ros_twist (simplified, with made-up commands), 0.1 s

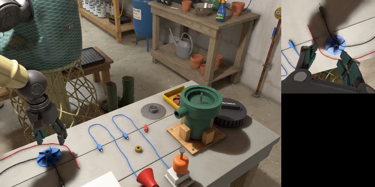R 387 -388 91, 1 1 -100, -92 -39 -2, 69. Camera 954 -755 688, -39 72 -57, 89 46 -3

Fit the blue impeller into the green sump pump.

twist: {linear: {x: -0.047, y: -0.077, z: -0.004}, angular: {x: 0.00, y: 0.00, z: 0.00}}
gripper: {position: 0.069}
